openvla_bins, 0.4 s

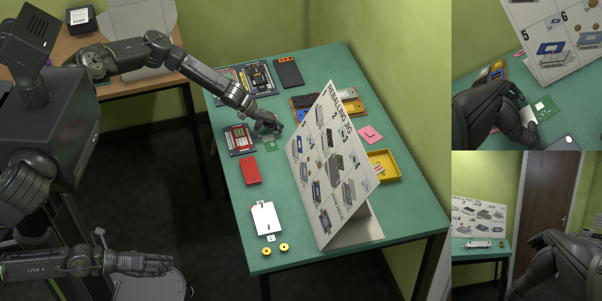R -185 292 1528, 66 13 74, 75 -3 -66, 81, tips 13 -10 103, 18 89 104, 3 90 105, -11 90 102, -24 88 86. L 147 -45 1924, 15 87 48, -98 20 -6, 28, tips 13 -11 91, 13 -67 92, 5 -37 62, -8 -34 55, -18 -33 50. Base. Camera 1404, -10 -68 -73

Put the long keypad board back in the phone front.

128 128 128 128 128 128 255 128 128 128 128 128 128 128 128 128 128 128 128 128 128 128 129 136 138 127 125 126 88 128 128 128 128 128 128 128 128 128 128 128 128 128 128 128 128 128 128
